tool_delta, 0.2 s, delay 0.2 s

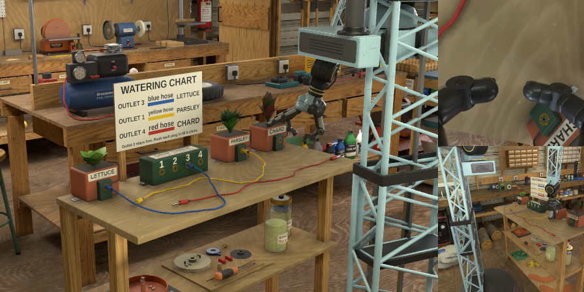R 313 636 2426, -30 95 6, -92 -30 24, 25, tips 0 -26 158, 30 125 157, 0 23 159, -30 125 157. Base. Camera 735, 0 27 96, 100 0 0

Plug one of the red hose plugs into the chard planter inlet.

R483453489514491530500t500500499i500499500m500500500r500501500 B500500500
